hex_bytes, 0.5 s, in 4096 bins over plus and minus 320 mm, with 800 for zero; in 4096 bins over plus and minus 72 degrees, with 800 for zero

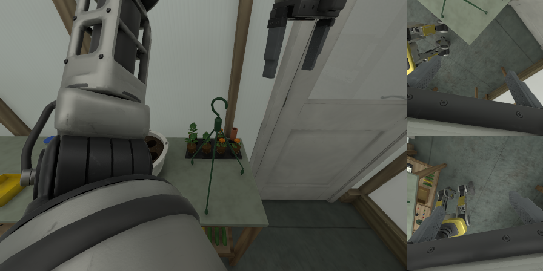R 434 9 -168, 0 100 0, 57 0 -82, 110. L 173 59 295, 5 100 -7, 88 -1 48, 110. Base. Head 55 38. Camera 1326, 0 62 79, 100 0 0

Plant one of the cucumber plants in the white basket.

800800800800800800000A3F7E093E78D7D5358000800800800800800
